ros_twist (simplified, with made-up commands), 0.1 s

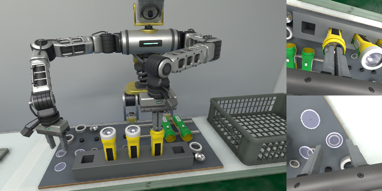R 422 -426 57, 0 0 -100, -34 -94 0, 48. L 515 -44 184, 0 0 -100, 0 -100 0, 4. Base. Camera 957 -138 520, -89 10 -44, 12 99 -2

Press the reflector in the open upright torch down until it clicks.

right_twist: {linear: {x: 0.000, y: 0.000, z: 0.000}, angular: {x: 0.00, y: 0.00, z: 0.00}}
right_gripper: {position: 0.048}
left_twist: {linear: {x: 0.000, y: 0.000, z: -0.053}, angular: {x: 0.00, y: 0.00, z: 0.00}}
left_gripper: {position: 0.007}
cmd_vel: {linear: {x: 0.000, y: 0.000}, angular: {z: 0.00}}
